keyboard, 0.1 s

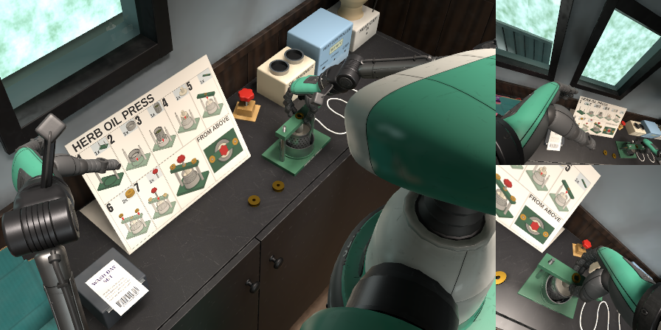R 133 1020 1074, -5 100 2, -78 -5 63, 28, tips 15 25 125, 24 68 126, 6 68 125, -10 43 56, -22 41 51. L -242 606 555, 36 55 75, 92 -6 -39, 96, tips 15 12 123, 21 -106 124, 4 -106 125, -13 -107 122, -28 -104 102. Base. Camera 1150, 0 75 66, 100 0 0

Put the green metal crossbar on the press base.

R> r1 z4 thumb 0 -1 0 index 0 1 0 middle 0 1 0
